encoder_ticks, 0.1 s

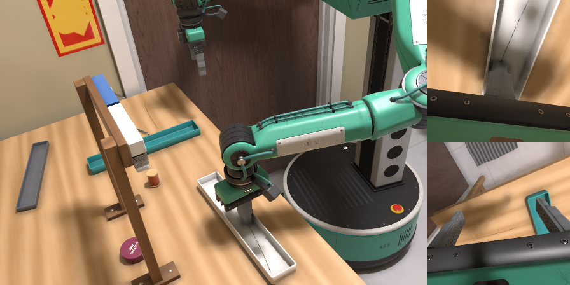R joints 69 12 -71 89 -112 103 -108, 577 28 173, 0 0 -100, 0 100 0, 110. L joints 36 56 -39 77 64 -85 -66, 591 539 16, 0 0 -100, 96 27 0, 0. Torso joints 684. Camera 716 1145 699, -11 -80 -60, -97 22 -13
2831,2180,1238,3063,778,3221,815,110,2458,2689,1600,2921,2773,1079,1298,0,684

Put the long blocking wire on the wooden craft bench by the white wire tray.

2831,2180,1238,3063,778,3221,815,110,2465,2696,1604,2933,2778,1064,1303,0,684
